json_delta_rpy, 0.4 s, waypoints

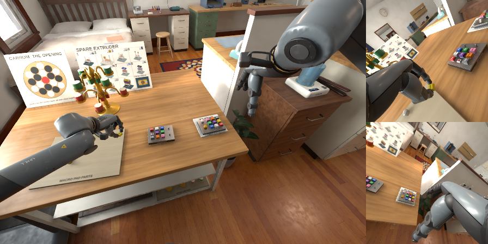R 493 -154 1142, 0 0 -100, 100 0 0, 96, tips 17 -13 122, 29 106 123, 6 107 125, -18 107 121. L 550 330 882, 15 -5 -99, -98 15 -15, 3, tips 16 -32 123, 25 -60 125, 6 -44 72, -13 -40 65. Camera 130 5 1405, 69 5 -72, 7 -100 0

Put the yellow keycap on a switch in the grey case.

{"right": {"position": {"x": 0.1, "y": 0.0, "z": -0.1}}, "left": {"position": {"x": 23.6, "y": -62.2, "z": -1.8}, "rotation": {"roll": -0.9, "pitch": -1.1, "yaw": -25.4}, "grip": 0.01, "thumb": {"thumb_x": 0.4, "thumb_y": -2.1, "thumb_z": -0.5}, "index": {"index_x": 0.1, "index_y": 1.1, "index_z": -0.8}, "middle": {"middle_x": 0.0, "middle_y": 0.0, "middle_z": -0.1}, "ring": {"ring_x": 0.0, "ring_y": 0.0, "ring_z": -0.1}}}
